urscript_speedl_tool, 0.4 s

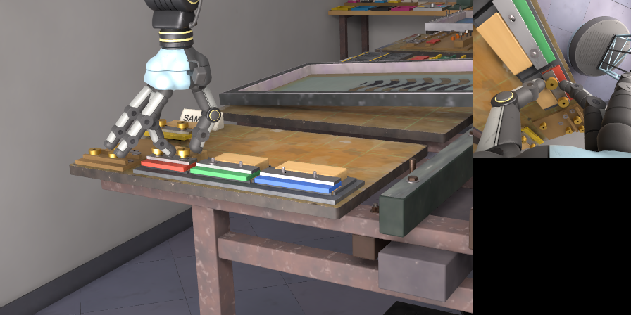R -121 371 1381, -2 100 -1, -91 -2 -42, 27, tips 0 -26 176, 30 123 158, 0 24 178, -30 124 157. Base. Camera 431, -2 28 96, 100 6 0

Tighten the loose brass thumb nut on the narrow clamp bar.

speedl(in_tool([0.001, 0.001, 0.000, 0.00, 0.01, -0.41]), a=5)
rq_move(211)
set_thumb([0.000, 0.000, 0.000])
set_index([0.000, 0.000, 0.000])
set_middle([0.000, 0.000, 0.000])
set_ring([0.000, 0.000, 0.000])
set_base([0.000, 0.000, 0.000])
